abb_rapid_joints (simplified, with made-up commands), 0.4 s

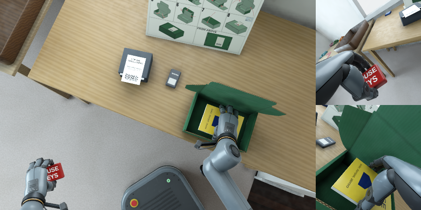R joints -45 13 -5 123 -28 -54 67, 293 -417 867, 6 -8 -100, 62 -78 10, 96, tips 17 -18 120, 29 106 123, 6 103 125, -18 103 121. L joints -8 48 -33 123 9 -51 37, 466 198 913, 8 -3 -100, -96 26 -8, 50, tips 17 -12 124, 26 -78 125, 6 -79 125, -15 -79 121. Torso joints 779. Base. Camera 336 -167 1888, 14 -8 -99, -54 -84 0
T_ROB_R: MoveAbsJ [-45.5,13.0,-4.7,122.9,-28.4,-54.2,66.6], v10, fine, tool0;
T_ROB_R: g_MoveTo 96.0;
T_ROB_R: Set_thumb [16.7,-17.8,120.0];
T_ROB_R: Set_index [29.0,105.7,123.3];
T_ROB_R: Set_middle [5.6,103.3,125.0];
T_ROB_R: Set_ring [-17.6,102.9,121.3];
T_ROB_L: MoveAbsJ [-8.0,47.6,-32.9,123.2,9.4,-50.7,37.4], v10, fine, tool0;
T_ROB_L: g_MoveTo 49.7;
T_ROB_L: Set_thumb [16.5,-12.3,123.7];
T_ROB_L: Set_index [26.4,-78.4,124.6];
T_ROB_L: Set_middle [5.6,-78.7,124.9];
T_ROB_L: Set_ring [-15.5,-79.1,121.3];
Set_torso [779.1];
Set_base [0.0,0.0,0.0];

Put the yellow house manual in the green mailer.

T_ROB_R: MoveAbsJ [-42.5,14.5,-2.7,118.2,-23.7,-52.9,65.4], v80, fine, tool0;
T_ROB_R: g_MoveTo 90.8;
T_ROB_R: Set_thumb [15.7,-2.7,124.7];
T_ROB_R: Set_index [30.0,99.2,125.3];
T_ROB_R: Set_middle [5.6,96.0,125.3];
T_ROB_R: Set_ring [-17.7,97.3,122.2];
T_ROB_L: MoveAbsJ [-8.1,47.6,-32.8,123.3,9.4,-50.6,37.4], v10, fine, tool0;
T_ROB_L: g_MoveTo 34.6;
T_ROB_L: Set_thumb [17.6,-33.3,120.7];
T_ROB_L: Set_index [27.4,-67.4,123.7];
T_ROB_L: Set_middle [5.6,-71.4,123.5];
T_ROB_L: Set_ring [-17.4,-76.9,120.9];
